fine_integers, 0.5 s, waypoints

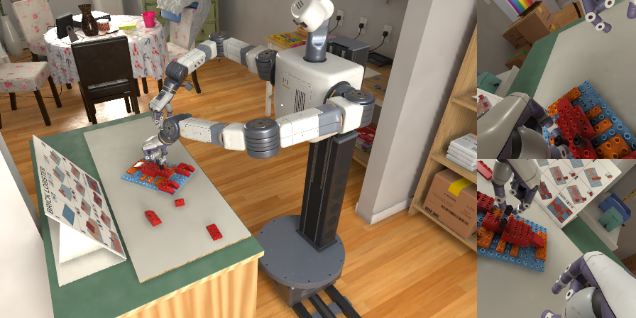R 481 -397 126, 0 0 -100, 98 17 0, 13, tips 15 27 124, 15 67 125, 6 44 74, -10 40 66, -21 39 59. L 588 -216 90, 4 -5 -100, -52 85 -6, 2, tips 15 -36 124, 15 -61 125, 7 -45 63, -10 -43 56, -22 -41 51. Base. Camera 946 871 888, -45 -68 -58, -83 56 -1
48082,-39654,12605,20163,24042,26,1347,1539,2685,12415,1514,6681,12514,614,4382,7427,-982,4025,6579,-2108,3949,5923,58817,-21644,9050,-8369,30063,-948,198,1499,-3585,12415,1546,-6107,12498,676,-4459,6297,-1041,-4259,5600,-2188,-4142,5093,0,0,0

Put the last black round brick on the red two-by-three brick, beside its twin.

48077,-39620,12653,20161,24040,29,1367,1531,2697,12414,1498,6638,12509,602,4413,7404,-984,4027,6575,-2082,3950,5940,59000,-21644,8836,-8384,30013,-1008,0,1615,-4950,11895,1763,-4810,12048,673,-4460,6289,-1063,-4283,5569,-2116,-4054,5158,-3,-9,-4
